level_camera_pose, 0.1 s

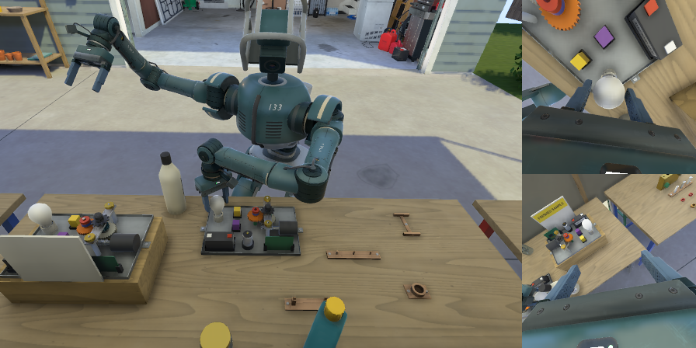R -554 335 878, -29 69 -67, -91 0 41, 110. L -135 664 692, 1 100 -1, -80 0 -60, 60. Base. Camera 743, 1 61 79, 100 -2 0
R361584470471569433409500541110 L466666423501600499420500440060 B500500500

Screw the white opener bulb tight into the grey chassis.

L466666423501600499428500431060
